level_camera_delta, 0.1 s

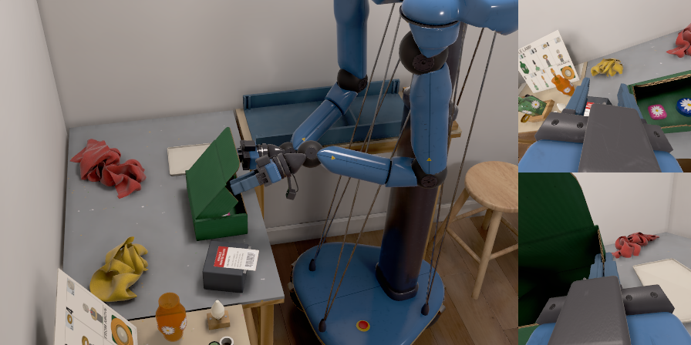R -130 1312 1653, -99 -8 -14, -15 3 99, 6. L -67 1218 1400, -92 30 -26, -8 50 86, 54. Base. Camera 1446, 0 64 77, 100 0 0

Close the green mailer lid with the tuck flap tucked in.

R500500500500500500494 L486480499490511487500 B500500500
